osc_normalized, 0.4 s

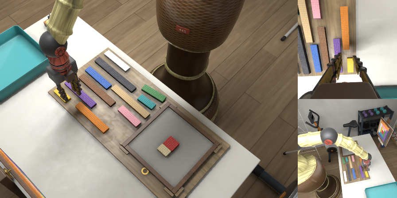R 644 -273 80, 0 1 -100, 95 -32 0, 39. Base. Camera 1104 232 1093, -48 -19 -86, -42 91 3

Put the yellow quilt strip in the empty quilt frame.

[-0.025, -0.294, -0.084, 0.000, 0.000, 0.000, 0.41, 0.000, 0.000, 0.000]
